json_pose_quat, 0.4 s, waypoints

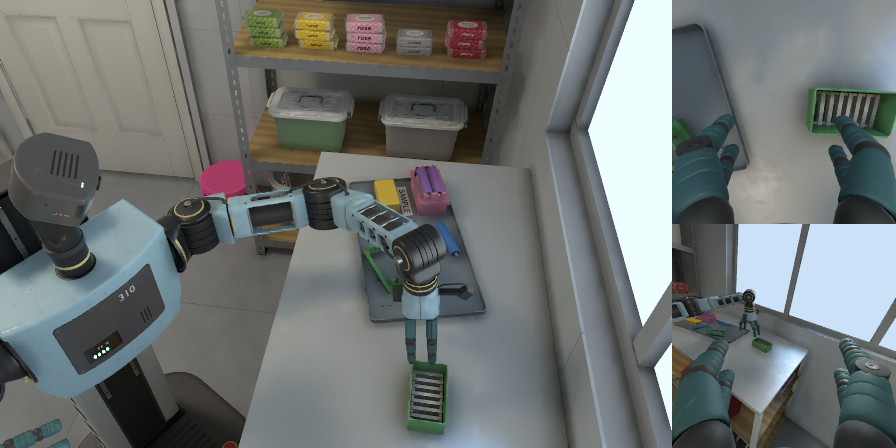R 413 -228 326, 51 86 -7, 85 -49 22, 112, tips 19 -66 131, 19 66 131, -19 66 131, -19 -66 131. L 550 368 90, 10 6 -99, 54 -84 0, 105, tips 19 61 132, 19 -60 132, -19 -60 132, -19 60 132. Base. Camera 833 -207 987, -46 54 -70, 77 64 -1
{"right": {"position": [0.413, -0.228, 0.326], "rotation": [0.269, -0.593, -0.428, -0.626], "gripper": 0.112, "thumb": [0.019, -0.066, 0.131], "index": [0.019, 0.066, 0.131], "middle": [-0.019, 0.066, 0.131], "ring": [-0.019, -0.066, 0.131]}, "left": {"position": [0.550, 0.368, 0.090], "rotation": [0.014, -0.958, -0.282, -0.056], "gripper": 0.105, "thumb": [0.019, 0.061, 0.132], "index": [0.019, -0.060, 0.132], "middle": [-0.019, -0.060, 0.132], "ring": [-0.019, 0.060, 0.132]}, "base": [0.000, 0.000, 0.000]}

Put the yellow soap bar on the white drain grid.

{"right": {"position": [0.413, -0.228, 0.325], "rotation": [0.269, -0.594, -0.428, -0.626]}, "left": {"position": [0.436, 0.493, 0.099], "rotation": [0.044, -0.937, -0.321, -0.131], "gripper": 0.112, "thumb": [0.019, 0.064, 0.131], "index": [0.019, -0.064, 0.132], "middle": [-0.019, -0.064, 0.131], "ring": [-0.019, 0.064, 0.131]}}
